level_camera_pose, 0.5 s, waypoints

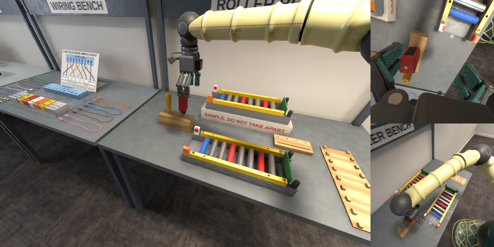R 17 281 604, 0 100 -1, -38 -1 -93, 112. Base. Camera 542, 0 61 80, 100 0 0
R504570401500600499462499407112 B500500500

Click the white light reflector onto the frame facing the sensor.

R509565396500600499462499407112
